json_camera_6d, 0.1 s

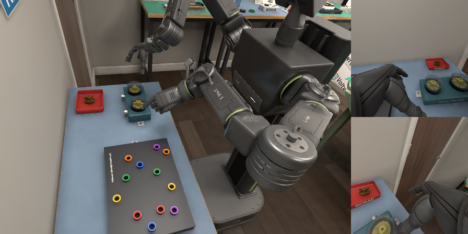R -160 -205 839, -40 79 46, -66 -60 46, 81, tips 12 -10 103, 20 89 104, 5 90 106, -8 34 55, -19 33 49. L -62 -47 709, -39 23 89, 84 -31 45, 61, tips 13 10 103, 12 -89 104, 5 -37 62, -8 -34 55, -18 -33 50. Base. Camera 582, 11 -72 -69
{"right": {"position": [-0.160, -0.205, 0.839], "rotation": [-0.637, 0.118, -0.762, -0.656, -0.601, 0.455], "gripper": 0.081, "thumb": [0.012, -0.010, 0.103], "index": [0.020, 0.089, 0.104], "middle": [0.005, 0.090, 0.106], "ring": [-0.008, 0.034, 0.055], "little": [-0.019, 0.033, 0.049]}, "left": {"position": [-0.062, -0.047, 0.709], "rotation": [-0.379, -0.923, 0.071, 0.837, -0.309, 0.451], "gripper": 0.061, "thumb": [0.013, 0.010, 0.103], "index": [0.012, -0.089, 0.104], "middle": [0.005, -0.037, 0.062], "ring": [-0.008, -0.034, 0.055], "little": [-0.018, -0.033, 0.050]}, "base": [0.000, 0.000, 0.000]}

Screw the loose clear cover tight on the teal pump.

{"right": {"position": [-0.159, -0.237, 0.844], "rotation": [-0.540, -0.047, -0.840, -0.646, -0.618, 0.449], "gripper": 0.081, "thumb": [0.012, -0.010, 0.104], "index": [0.020, 0.088, 0.105], "middle": [0.005, 0.090, 0.106], "ring": [-0.008, 0.034, 0.056], "little": [-0.018, 0.033, 0.050]}, "left": {"position": [-0.062, -0.047, 0.709], "rotation": [-0.380, -0.922, 0.071, 0.837, -0.309, 0.452], "gripper": 0.060, "thumb": [0.013, 0.011, 0.103], "index": [0.012, -0.089, 0.104], "middle": [0.005, -0.037, 0.062], "ring": [-0.008, -0.034, 0.055], "little": [-0.018, -0.033, 0.050]}, "base": [0.000, 0.000, 0.000]}
